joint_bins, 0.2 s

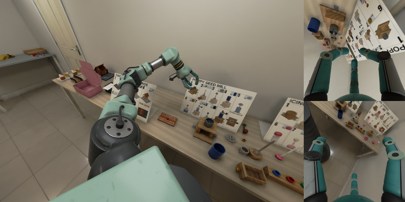R joints 74 130 -46 127 -56 79 -148, 235 -399 1253, 59 48 -65, 63 -78 0, 142, tips 0 -82 147, 71 41 147, -71 41 147. L joints 67 69 -47 76 129 -90 -70, 575 466 1094, 50 -44 -74, 26 90 -36, 32, tips 0 23 146, 21 -12 147, -21 -12 147. Torso joints 403. Base. Head 62 40. Camera 62 75 1447, 36 68 -64, 88 -47 0

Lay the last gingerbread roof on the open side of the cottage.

128 128 128 128 128 128 128 255 128 128 128 128 128 128 128 128 128 127 130 119 123 130 109 136 57 128 128 128 128 128 128 128 128 128 128 128 128 128 128 128
